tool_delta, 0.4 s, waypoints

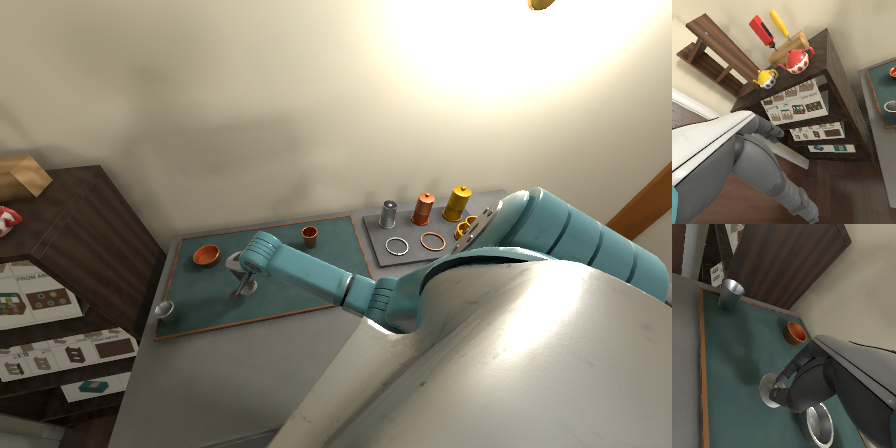R -242 616 388, 0 100 0, -79 0 62, 2, tips 15 34 124, 16 58 125, 7 45 63. L -538 316 15, 0 100 0, 79 0 -62, 96, tips 15 12 123, 21 -106 124, 4 -106 125. Base. Head -52 45. Camera 1486, 0 71 71, 100 0 0

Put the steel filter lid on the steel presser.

R360453463500500525498t502512496i502488496m500500500 L500500500 B500500500 E500500
